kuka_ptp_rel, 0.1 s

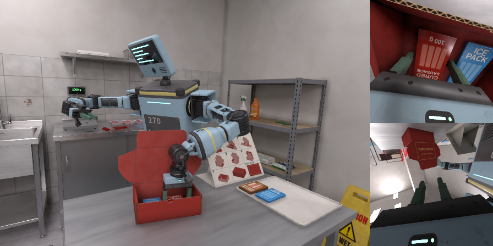R joints 96 77 -84 108 165 -59 -88, 415 -232 313, 0 98 -20, -100 -1 -4, 31. L joints 96 57 -103 97 82 -69 -92, 466 341 18, 0 0 -100, 72 -70 0, 87. Torso joints 481. Base. Camera 1167 749 480, -87 -47 -16, -48 88 3

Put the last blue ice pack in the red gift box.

R: PTP_REL {A1 0.00, A2 0.05, A3 0.01, A4 0.05, A5 0.01, A6 0.01, A7 0.00}
L: PTP_REL {A1 0.86, A2 0.60, A3 0.54, A4 0.73, A5 0.51, A6 -1.19, A7 -0.13}
